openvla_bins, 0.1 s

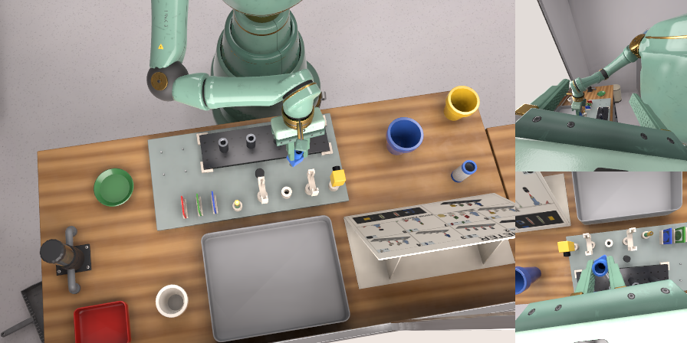R 95 -44 1224, 6 59 81, -96 25 -11, 22. L 309 -411 1014, -95 31 -3, -25 -71 66, 110. Base. Camera 1367, 1 -30 -96

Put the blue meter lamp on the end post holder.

130 121 130 129 123 109 0 128 128 128 128 128 128 255 128 128 128
